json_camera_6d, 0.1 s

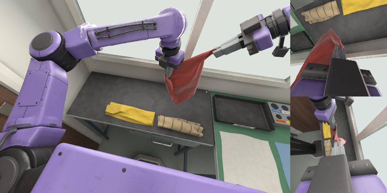R 249 -153 410, -63 23 74, 22 -86 45, 2. L 99 -101 518, 12 48 87, -78 -49 38, 2. Base. Head 12 58. Camera 1477, 0 -53 -85
{"right": {"position": [0.249, -0.153, 0.410], "rotation": [-0.741, -0.450, -0.498, 0.220, -0.864, 0.454], "gripper": 0.002}, "left": {"position": [0.099, -0.101, 0.518], "rotation": [-0.611, 0.727, -0.313, -0.782, -0.493, 0.382], "gripper": 0.002}, "base": [0.000, 0.000, 0.000], "head": [0.211, 1.013]}

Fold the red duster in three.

{"right": {"position": [0.252, -0.155, 0.407], "rotation": [-0.735, -0.452, -0.506, 0.222, -0.865, 0.450], "gripper": 0.000}, "left": {"position": [0.104, -0.102, 0.515], "rotation": [-0.606, 0.726, -0.326, -0.788, -0.488, 0.376], "gripper": 0.000}, "base": [0.000, 0.000, 0.000], "head": [0.210, 1.013]}
